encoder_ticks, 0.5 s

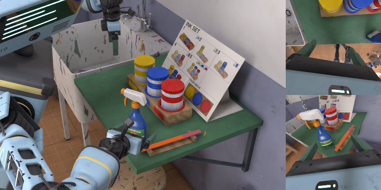R joints 140 76 -134 139 5 -10 -103, 439 -170 1008, 57 74 -34, 79 -61 -1, 110. L joints 135 55 -84 112 109 -106 -120, 431 267 1112, -1 1 -100, 0 -100 -1, 105. Torso joints 421. Base. Camera 247 -1121 1854, 18 79 -58, 98 -22 0
3641,2913,520,3632,2106,1932,880,110,3580,2671,1088,3320,3290,842,686,105,421,0,0,2048

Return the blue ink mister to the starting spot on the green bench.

done
